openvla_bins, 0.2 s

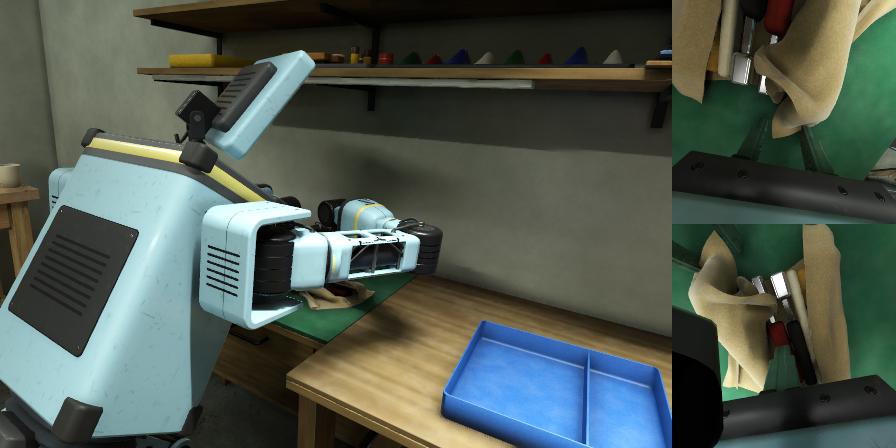R -22 166 1208, -9 94 31, 63 -19 75, 0. L -159 161 1254, -8 97 22, -50 15 -85, 45. Base. Camera 513, 5 -96 -27

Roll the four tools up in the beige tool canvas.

128 128 128 128 128 128 0 128 129 128 128 128 128 103 128 128 128
